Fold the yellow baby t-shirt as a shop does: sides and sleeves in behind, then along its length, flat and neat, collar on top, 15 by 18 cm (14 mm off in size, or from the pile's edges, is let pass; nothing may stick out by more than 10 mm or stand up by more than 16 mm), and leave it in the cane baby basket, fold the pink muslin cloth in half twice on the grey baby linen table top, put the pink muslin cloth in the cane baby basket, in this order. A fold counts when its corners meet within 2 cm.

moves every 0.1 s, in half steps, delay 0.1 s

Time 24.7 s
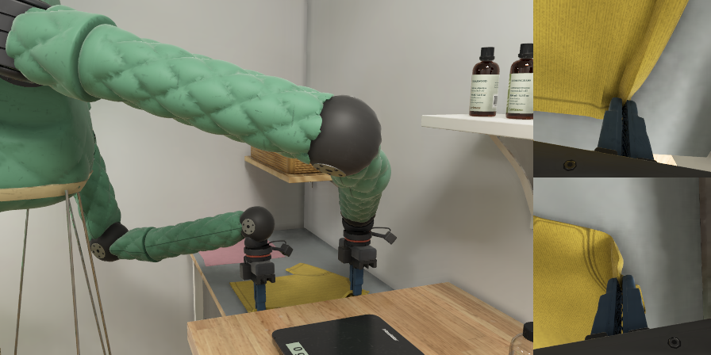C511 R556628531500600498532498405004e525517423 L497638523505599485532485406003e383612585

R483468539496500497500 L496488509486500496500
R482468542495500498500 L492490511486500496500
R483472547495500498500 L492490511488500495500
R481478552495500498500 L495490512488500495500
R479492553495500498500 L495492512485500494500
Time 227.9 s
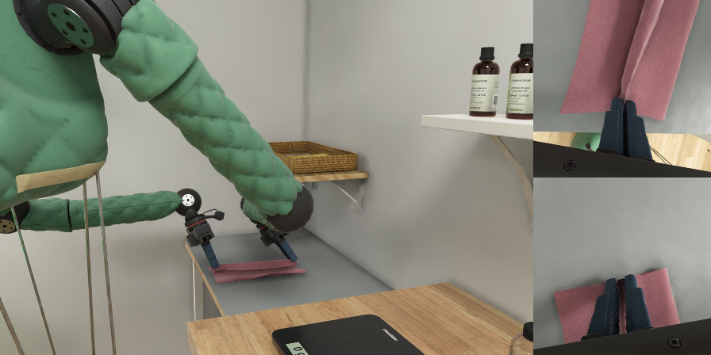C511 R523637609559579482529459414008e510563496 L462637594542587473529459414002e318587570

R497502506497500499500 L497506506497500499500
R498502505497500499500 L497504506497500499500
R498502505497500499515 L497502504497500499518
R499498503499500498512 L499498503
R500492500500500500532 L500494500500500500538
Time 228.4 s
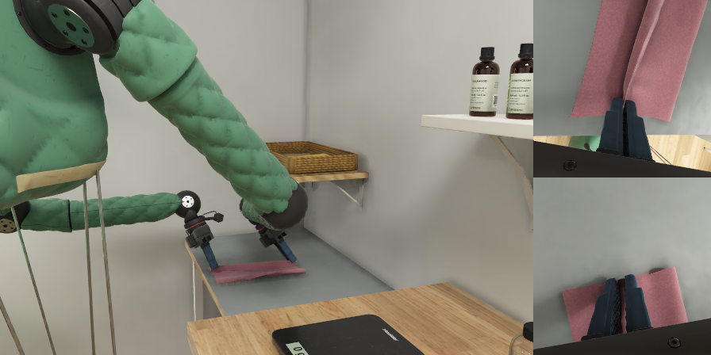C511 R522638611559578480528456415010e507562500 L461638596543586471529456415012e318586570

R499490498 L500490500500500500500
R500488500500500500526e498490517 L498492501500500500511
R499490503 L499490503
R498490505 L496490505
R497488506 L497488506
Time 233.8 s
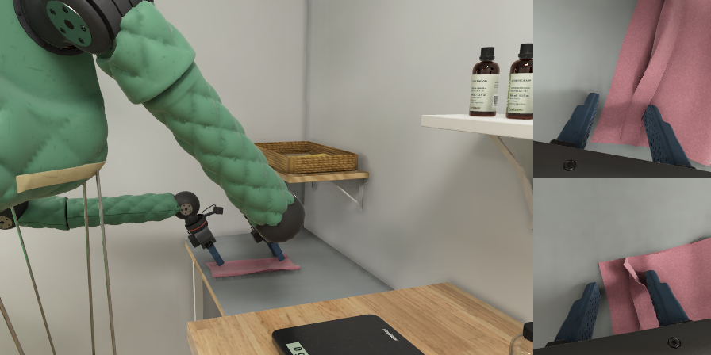C511 R511640626543589514532499405050e505568494 L462639614545588515531500405050e316585573

R494494515 L496496514
R493494513501500502500 L495494512
R496490509 L494488510
R498486508 L497486506
L499488503
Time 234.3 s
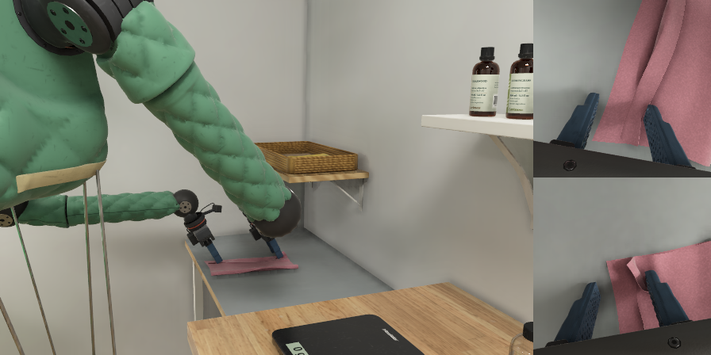C511 R510639630543589514532500405050e504566498 L461638618545588515532500405050e315583575

L500494500
hold
hold
R503496498500500500503 L495496496498500505503
R508496498499500503497 L491498492497500511497
R511498499500500504500 L487498489494500515500
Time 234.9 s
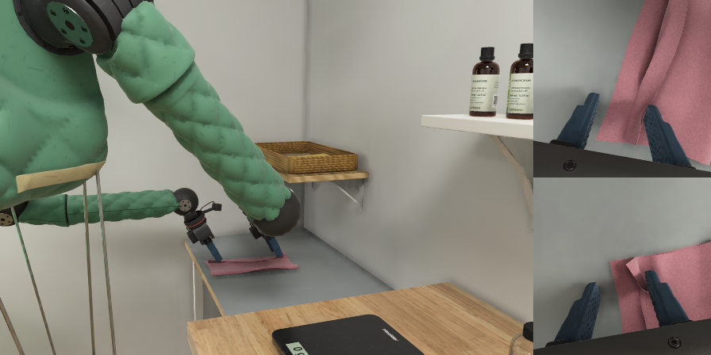C511 R510638631543589514532500405050e504566499 L460637618544589514532500405050e315583576

R512498498498500505494 L486500487494500517491
R511500496498500505500 L487500489495500519500
R511498496498500505500 L489500488495500516500
R510500494498500505500 L491500492494500515500
R507500496498500505496 L493502492495500512496
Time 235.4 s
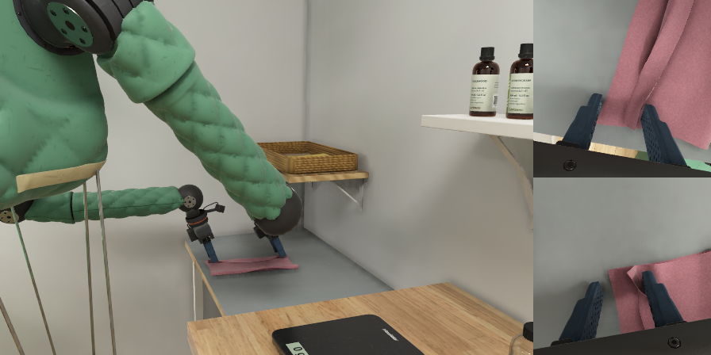C511 R512639631539591513532500405044e504565499 L457638616531595510532500405044e318582578

R505502497 L496504493497500511500
R503500496499500503500
R501498497499500503500 L500500496500500504500
hold
hold
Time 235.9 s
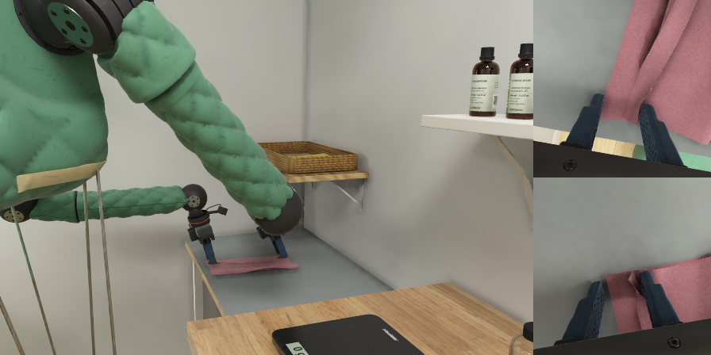C511 R514639630536593512532500405040e505565499 L456639615523597508532500405040e320581580

L499496498
hold
hold
hold
L500496500
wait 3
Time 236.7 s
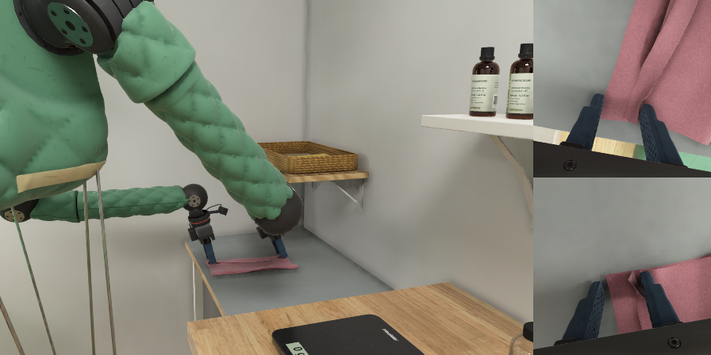C511 R514639630536593512532500405040e505565499 L456639616523597508532500405040e321581580

R500496496500500500494 L501498497500500500494
hold
L500498496
L500498496500500500504
hold
R501496497
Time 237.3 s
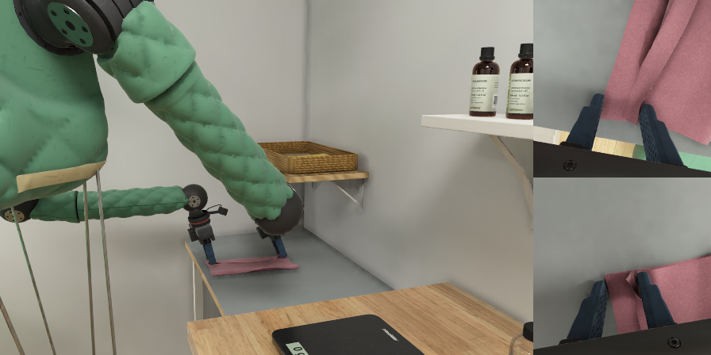C511 R514639630536593512532500405034e505565499 L456639615523597507532500405040e321581580

hold
hold
R500498496500500500493 L501496497500500500493
R502498495 L502498495
R502496492500500500486 L502498492500500500486
R504496491 L501498490
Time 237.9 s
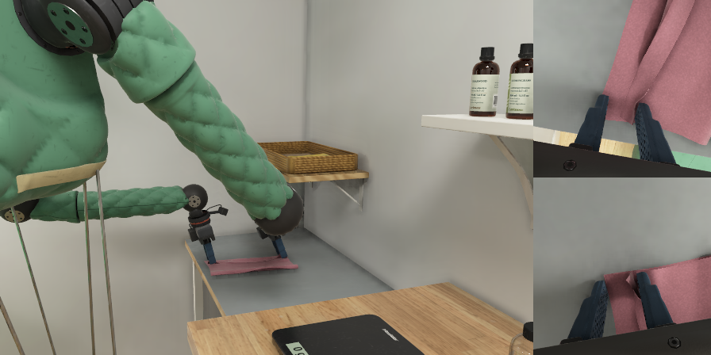C511 R514639630536593511532499405022e505565499 L456640615523597507532500405020e321581580

R503496489500500500494 L502498492500500500494
R501498490 L502498492
R501496490502500499495 L502498492500500500495
R502498492 L501496490
R502498492501500502495 L501496490500500500495
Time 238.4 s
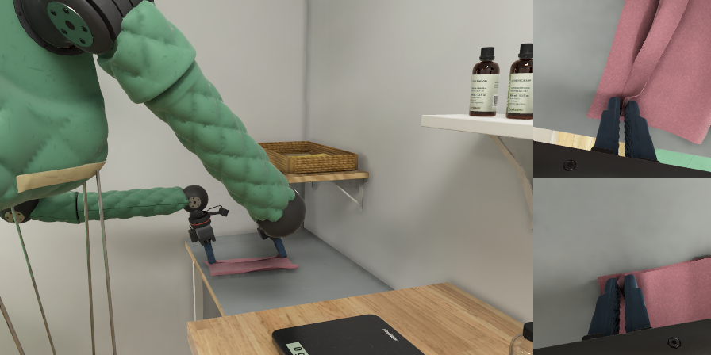C511 R515639628536592512532500405007e506566497 L457640613523597507532499405007e321582579

R501496490 L501496490
R502496492500500500500 L502498492
hold
hold
hold
hold
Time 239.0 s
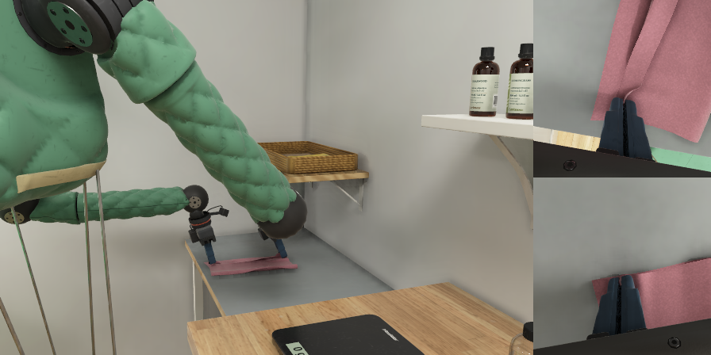C511 R515639627536593512532500405002e506566496 L457639612523597507532499405002e321582578

hold
R500490496500500496500 L500492496
R502486495500500491500 L500486496499500498500
R502482495499500489500 L499480494495500496500
R502480495496500489500e500486521 L499478494493500495500
R502476495494500485500 L499476494491500496500
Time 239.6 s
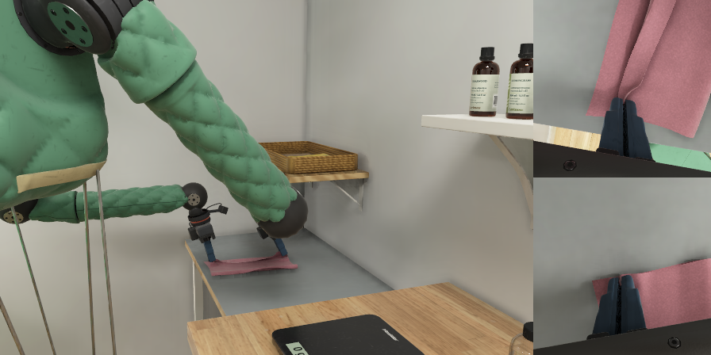C511 R515637626541591511532497405002e507566496 L457637611525597505532497405002e320582579

R503476496491500484500 L499476494488500495500
R501478497489500485500 L498478497487500493500
R502480499488498486500 L498480497484500493500
R501482497484498488500 L498482497484500493500
R501482497482500489500 L498482497482500492500
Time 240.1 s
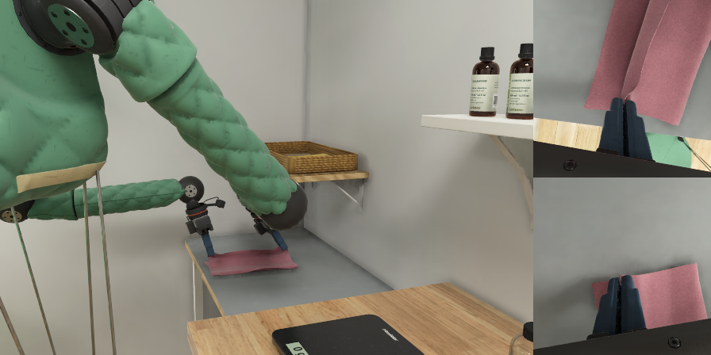C511 R515632626552585503532484406002e507563500 L456632611530595494531484406002e318581579

R502484499482500489500 L498486497482500492500
R502488499483500491500 L499488498482498492500
R500490500484500493500 L499490498483500494500
R500490500487500493500 L499492498485500494500
R501494497491500496500 L500494500
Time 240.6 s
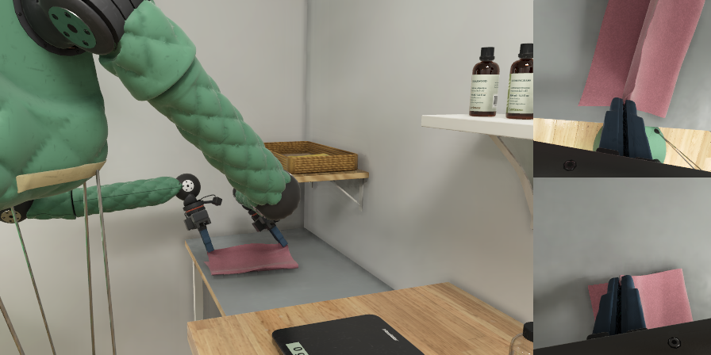C511 R516630627559581491530468410002e504559508 L456630611536591479530468410002e317581579

hold
hold
hold
hold
R498502501497500499500 L497502499497500499500
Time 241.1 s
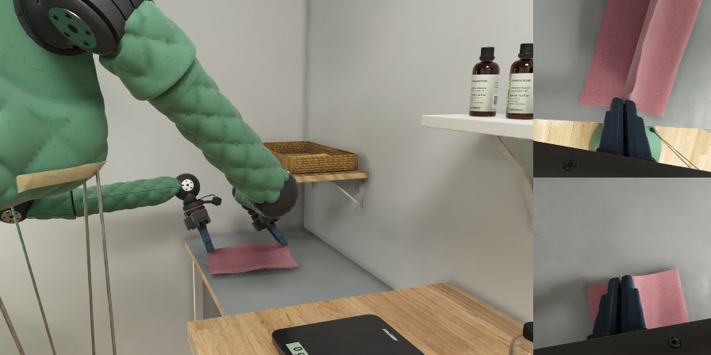C511 R516630627559580489529465411002e503558510 L456629611537590477530466411002e317582579

R496506505493500499500 L496506505492500498500
R496510509488500500500 L495512507489500497500
R497512511487502498500 L495512507488500495500
R497514511487502498500 L496514505488500495500
R496512509487500498500 L496516505488500495500
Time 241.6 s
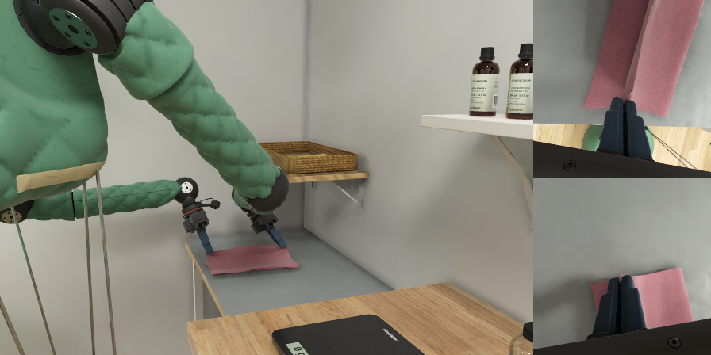C511 R515633629560578482528458414002e498556516 L455632613539587471529458414002e317582578

R498512505487500498500 L497516504489500497500
R497512504489500497500 L497514504489500497500
R499512503492500498500 L498510501492500498500
R497508502494500497500 L498510501492500498500
R498506501 L499508498
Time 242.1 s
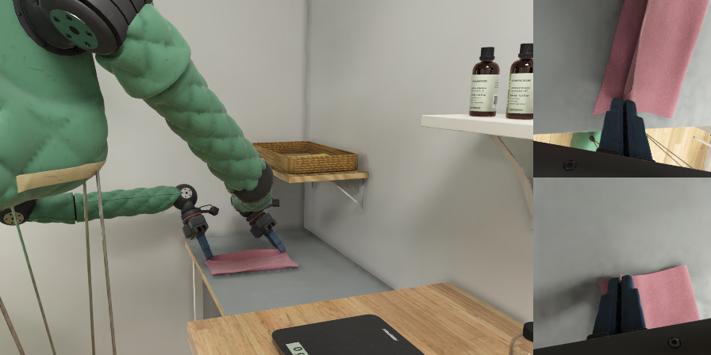C511 R514637631561575474527449418002e489553525 L455637614542583462527449418002e319583577

R497502499497500499514 L497506499497500499514
R501498497497500499507 L499500498497500499507
R501492497499500498508 L501494497500500500508
R500494496500500500500 L501492497500500500500
R498492497501500502511 L501492497500500500511
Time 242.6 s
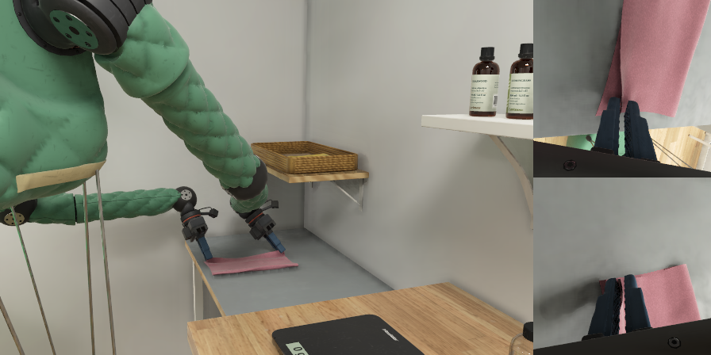C511 R514638632562573472526447420015e485552528 L454638615542581460527447420007e319583577

R496490497 L499490498
R496488497 L498488501
R497486502503498501500 L496486505503500501500
R497486506507498501500 L497486506507500501500
R498482508510500501500 L496482509511498503500
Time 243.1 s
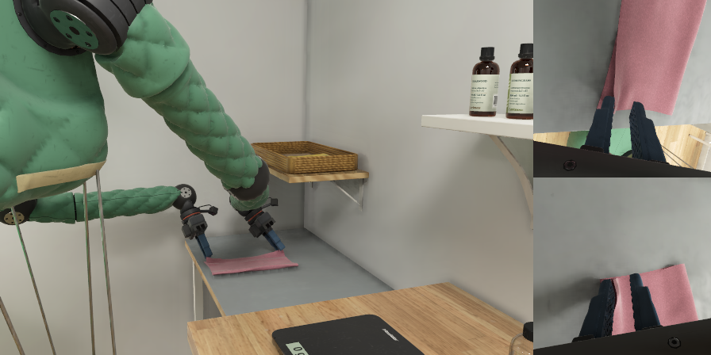C511 R513636633562574473528448419018e487552527 L454636616542582461527448419018e319582577

R497478511511500503503 L495480512511498503503
R495476512511500503500e499484514 L494478515513500502500
R495478512511500503500 L495480512511500503500
R497480511510500501500 L497480511511500503500
R498486508508498502500 L498484508508500502500
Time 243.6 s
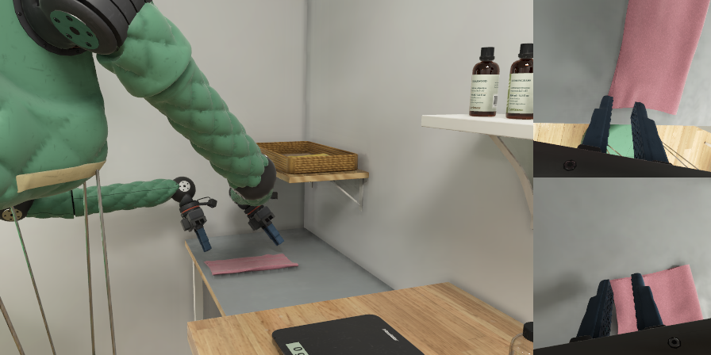C511 R512631636560577480528456415021e491552525 L453631619541586470529456415021e316580580

R497490504 L497490504
R501494497503500501500
hold
hold
hold
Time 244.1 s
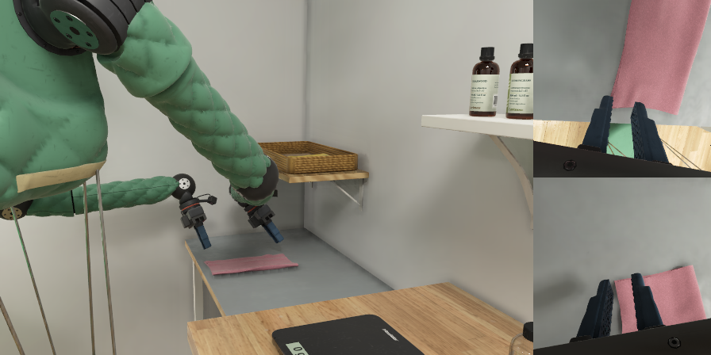C511 R512630637560578483529459413021e492552524 L452630620540587472529459414021e316580581

hold
R498496497
hold
hold
R500496496
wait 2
R498492488499496498505 L497494499503504498505
R492490474497492499504 L493490499507508496504
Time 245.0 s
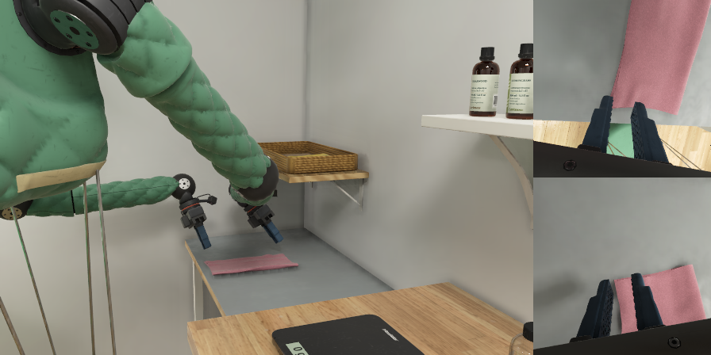C511 R512630637560578483529459414021e492552524 L452630620540587472529459413021e316580581

R489488460497488499500 L488486500511512496500
R485486449496484497500 L486482499515516494503
R482484439494480497500 L481482499517520493500
R477484435492476498507 L479482500518522492507
R477484435494476497500e541510451 L481482499520524491500
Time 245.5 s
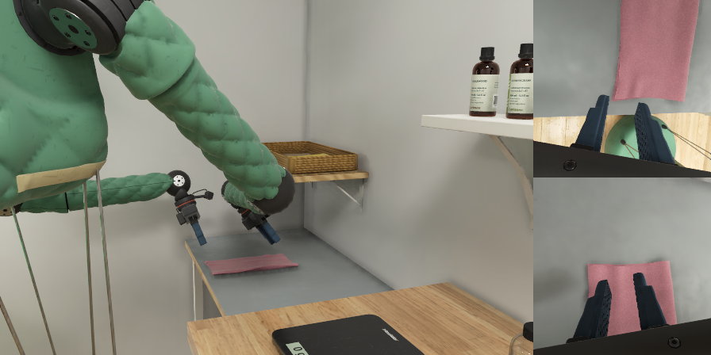C511 R508627626563577489540455420025e501557513 L449627621541588477514468406032e311577582

R476484438494476497512e539504455 L483484498520526491505
R473486440492476498500e535504457 L483486498521526493500
R470488443492474498506e529504463 L485488497521524493506
R469490444492474498500e529502465 L485488497522526490500
R467490450492474498506e523498471 L486488496522526490506
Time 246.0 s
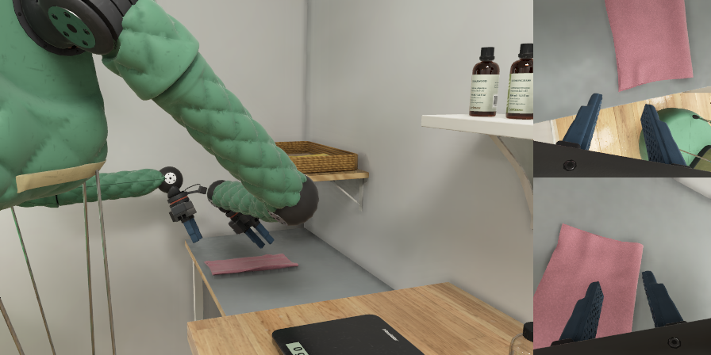C511 R500624611567575500556450434043e513559498 L444624621543589484491486401043e303573585

R460492454492474498500e519498478 L488492495522528490500
R459494459492474498507 L491494496522528490507
R455496466492472498500 L493496495524528489500
R456498470492472498508 L494496497525528491508
R451500470493470495500 L496500493525528491500
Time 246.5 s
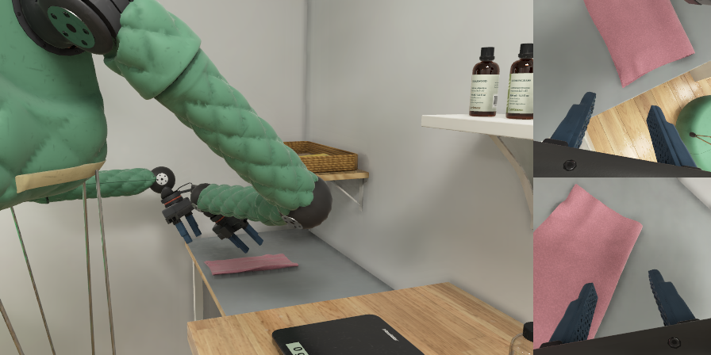C511 R490623601567574511569444454064e519559490 L442623621548587490466508406064e295569586

R450498473494472497509 L498500492522528490509
R448500472492472498500e505494502 L499502489524528489500
R448500472492472498509e505492504 L499502489524528489509
R448502472492470498500e503492505 L498506488524528489500
R448504472492470498509e502496503 L499506489525530491509
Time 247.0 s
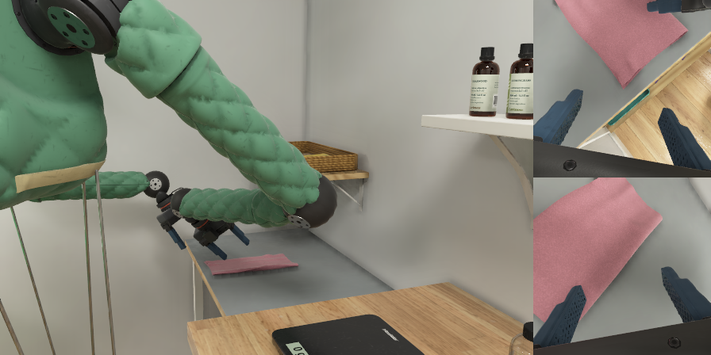C511 R476623594565573523576440476082e522558488 L441624619554584495446530421082e290566587

R449504474492472498500e499496507 L501506486525530491500
R449504474492472498509 L501508486522528490509
R451504477494472497500 L499508487522526490500
R453506478494472497506 L501512486522528490506
R461512483492472498500 L505516484524528489500
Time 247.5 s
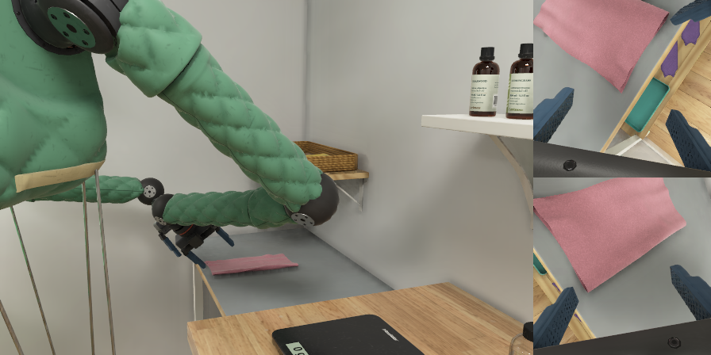C511 R463625588559573534577437501106e522557488 L441627616561580497432550446106e287564588

R470518487492474498500 L506524483522526490500
R478536494494476497500e496496514 L512538484520524491500
R482554501495478498503e490502515 L518548487517522493503
R488562507496484500500e483508514 L522552490513516495500
R492562509497490499500 L522550494510510497500
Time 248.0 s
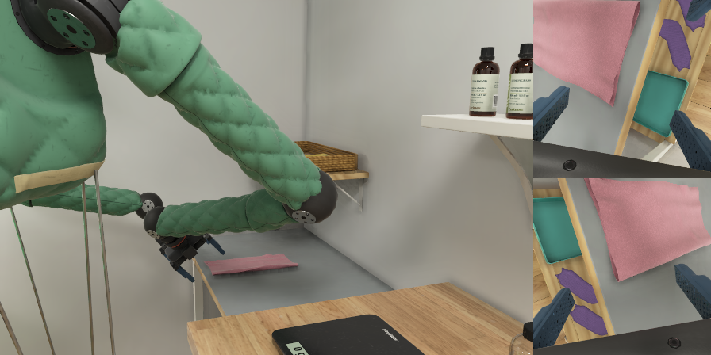C511 R456635587553574541574436521109e522556490 L444636613566575496428563471109e287564588

R493548508500494500500 L517538497
R494532506 L511526496502502499500
R497516502 L506512494
R499504498500500500500
hold
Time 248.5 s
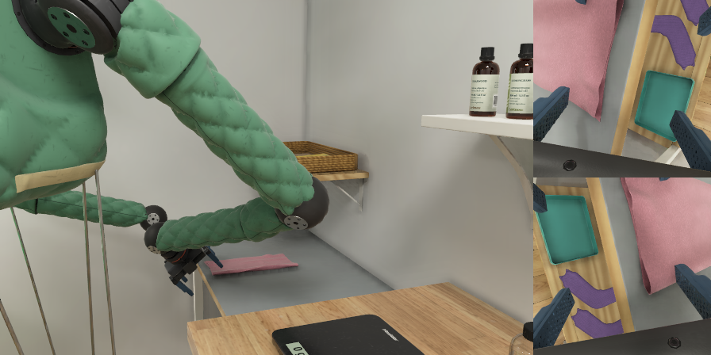C511 R455645590552574543573436524109e518560491 L447644613567574496428564476109e292567587

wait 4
R502498499
hold
hold
hold
R499500498 L501500497
R500504500 L503504496
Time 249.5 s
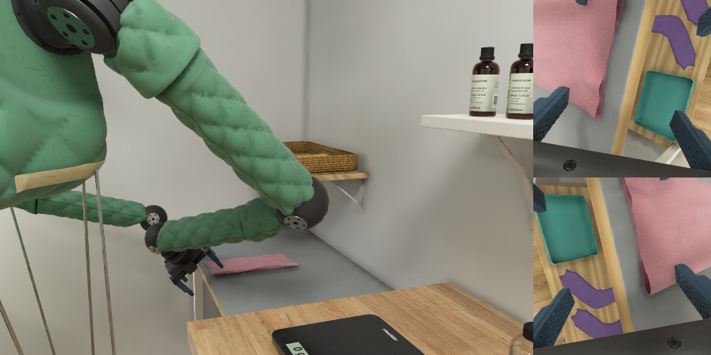C511 R455645590552574543573436524109e518560491 L447644613567574496428564475109e292567587

R501506502 L503508494
R501508502 L503508494
R500508500 L502508495
R499510498 L503508496
R501508497 L501508497
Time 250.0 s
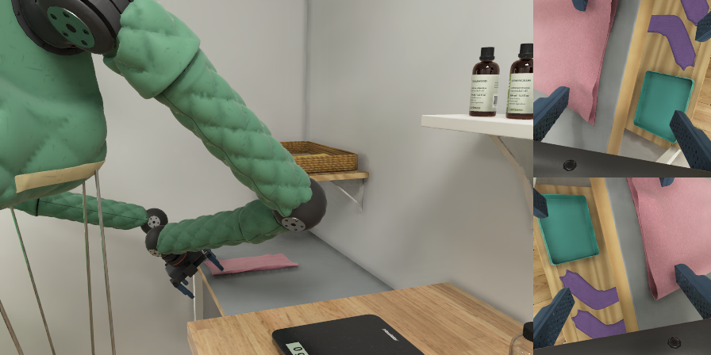C511 R455647590552574543573436524109e517560491 L448647612567574496428564475109e293568586

R501506497 L501506497
R501504497 L499504498
R499504498 L500504496
Re497496511
R501496497e497500504 L501496497
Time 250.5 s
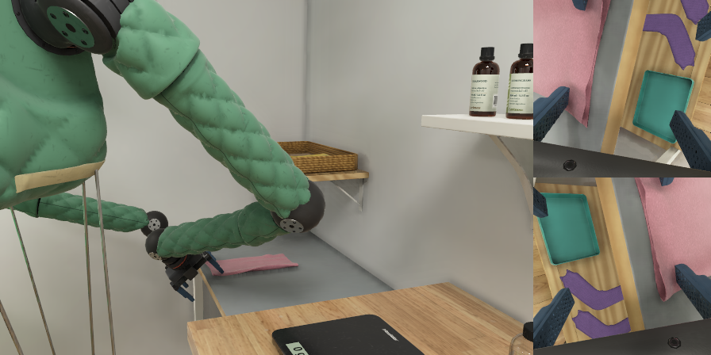C511 R455650590552574543572435524110e516561491 L448649612567574496428564475109e294569586

hold
hold
hold
R499498498
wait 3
L500500496
hold
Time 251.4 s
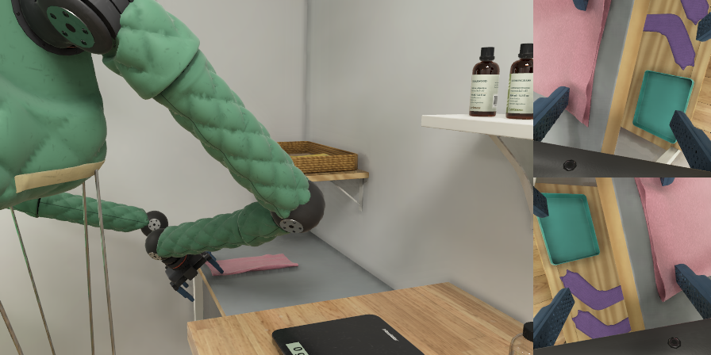C511 R455650590552574543572435524109e516561491 L448649612567574496428564475109e294569586

L500500496
hold
R496500497 L497500495
R493500495 L493500495
R487498493 L487498493
R486498492 L484498493
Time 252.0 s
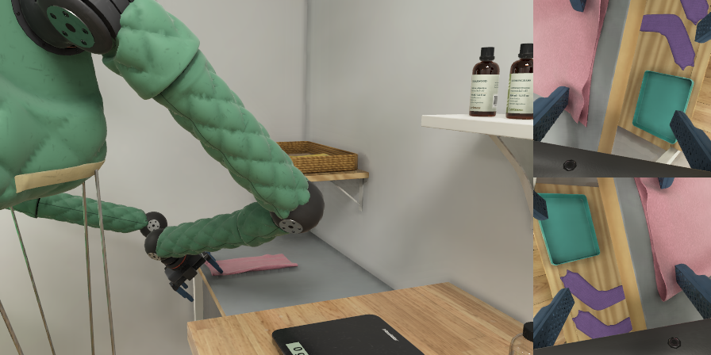C511 R455650590552574543572435524110e515562491 L447649612567574497428565475110e293569586

R483498491 L484498493
R483498491 L484498493
R482498492 L482498492
R481498490 L481498490
R481498490 L481498490
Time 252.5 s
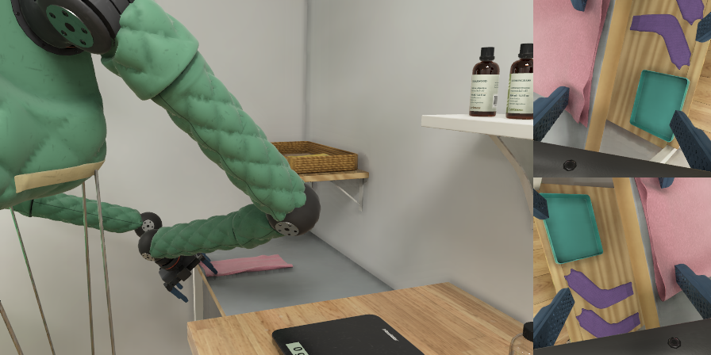C511 R450650589552574543572435524109e513563491 L443649610567574497428565475110e290567585

R482500492 L482498489
R484500493 L483498491
R486498492 L484500493
R487498493 L485500494
R488498495 L490498494
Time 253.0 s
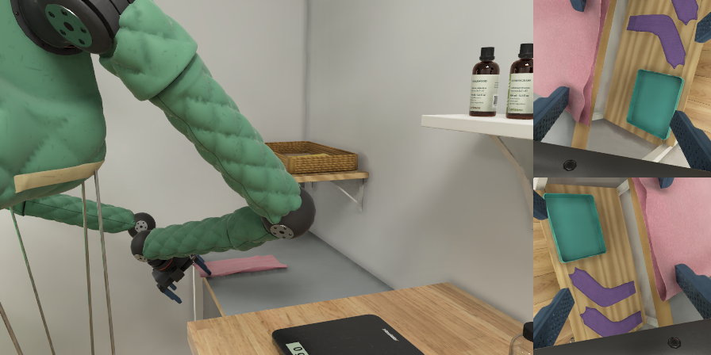C511 R446650587552574543572435524110e511565491 L438649609567574497428565475110e286566585

L494498494
hold
R501498497
L501498497
hold
